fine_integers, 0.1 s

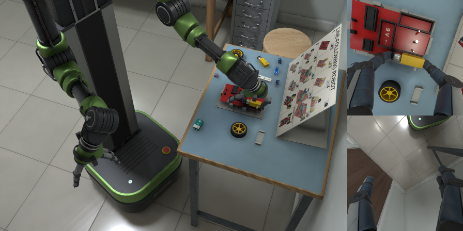R 395 -359 981, 0 0 -100, 17 99 0, 126, tips 0 -75 146, 12 74 147, -12 74 147. L 539 294 859, -14 18 -97, 84 54 -3, 88, tips 0 42 145, 12 -34 151, -12 -93 135. Base. Camera 1031 -566 2059, -45 40 -80, 71 71 -5
39487,-35937,98088,-2696,-31300,44,12610,0,-7488,14558,1152,7367,14673,-1152,7368,14672,53886,29423,85886,-14118,-25585,-1318,8837,0,4237,14539,1152,-3359,15071,-1152,-9259,13503,0,0,0

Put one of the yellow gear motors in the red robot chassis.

39508,-35937,98072,-2697,-31299,40,12610,0,-7483,14560,1152,7360,14675,-1151,7360,14675,53877,29444,85459,-14114,-25585,-1318,7307,0,3373,14481,1152,-1701,14779,-1152,-9244,13520,2,4,0
